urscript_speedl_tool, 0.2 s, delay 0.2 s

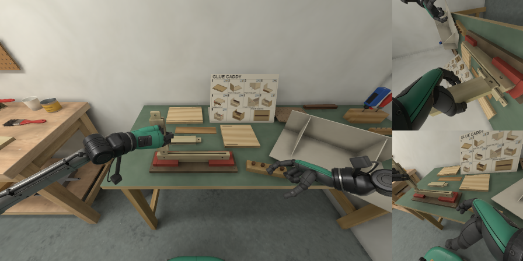R 272 426 230, -74 66 -15, -8 13 99, 78, tips 15 0 124, 23 94 125, 6 93 125, -10 41 66, -22 39 60. L -143 373 394, 0 49 87, -100 0 1, 45, tips 15 -16 125, 24 -77 125, 7 -76 125, -10 -43 55, -22 -42 51. Base. Head 0 39. Camera 558, 0 66 75, 100 0 0

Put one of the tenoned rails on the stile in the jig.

speedl(in_tool([0.000, 0.000, 0.000, 0.00, 0.00, 0.00]), a=5) # right
rq_move(47) # right
set_thumb([0.000, 0.000, 0.000]) # right
set_index([0.000, 0.000, 0.000]) # right
set_middle([0.000, 0.000, 0.000]) # right
set_ring([0.000, 0.000, 0.000]) # right
set_little([0.000, 0.000, 0.000]) # right
speedl(in_tool([0.022, -0.001, 0.012, 0.00, 0.00, 0.00]), a=5) # left
rq_move(175) # left
set_thumb([0.000, 0.000, 0.000]) # left
set_index([0.000, 0.000, 0.000]) # left
set_middle([0.000, 0.000, 0.000]) # left
set_ring([0.000, 0.000, 0.000]) # left
set_little([0.000, 0.000, 0.000]) # left
set_base([0.000, 0.000, 0.00])
set_head([0.00, 0.00])
